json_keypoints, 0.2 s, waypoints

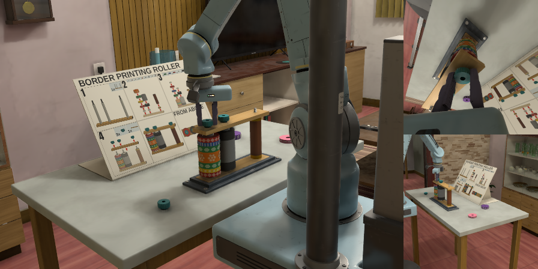R 409 16 174, 0 0 -100, 65 76 0, 27. Base. Camera -436 779 489, 71 -64 -30, -68 -73 -5
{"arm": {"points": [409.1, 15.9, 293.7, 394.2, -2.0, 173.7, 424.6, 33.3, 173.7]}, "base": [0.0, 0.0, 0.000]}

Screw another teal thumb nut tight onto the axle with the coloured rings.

{"arm": {"points": [412.8, 10.9, 293.7, 395.3, 3.4, 173.7, 430.6, 17.5, 173.7]}, "base": [0.0, 0.1, 0.000]}
